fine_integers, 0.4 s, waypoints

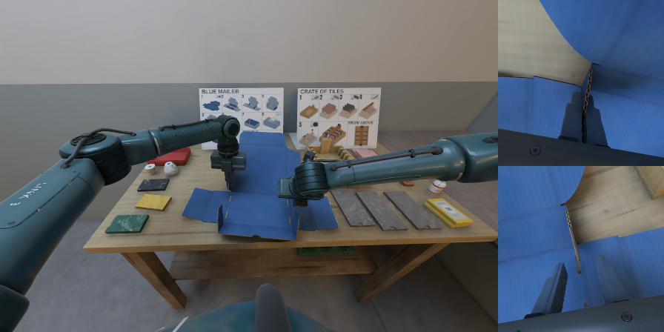R 499 -96 57, 57 -1 -82, 0 -100 2, 36. L 544 119 43, -13 0 -99, 0 -100 0, 2. Base. Head 6 37. Camera 116 9 454, 79 8 -60, 10 -99 0
49902,-9585,5653,29840,102,9292,3616,54366,11916,4317,31332,50,-2012,214,0,0,0,1003,6478

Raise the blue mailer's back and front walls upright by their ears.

42256,-9552,4707,28807,134,12008,3616,54391,11923,4227,31357,42,-1906,15,-2,-16,2,999,6478
